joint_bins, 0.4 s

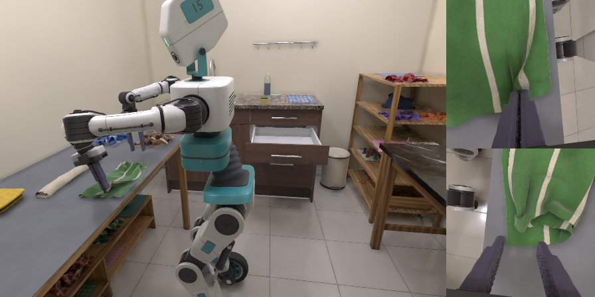R joints 94 36 -97 102 -84 87 -24, 436 -145 882, -7 0 -100, 100 -1 -7, 49. L joints 90 30 -104 82 106 -86 -40, 448 158 827, -29 -1 -96, -96 1 29, 3. Torso joints 325. Base. Camera -192 1058 1351, 14 -93 -35, -99 -15 -2

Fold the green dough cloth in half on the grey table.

129 128 128 128 129 129 128 97 142 119 129 106 116 137 116 2 126 128 128 128
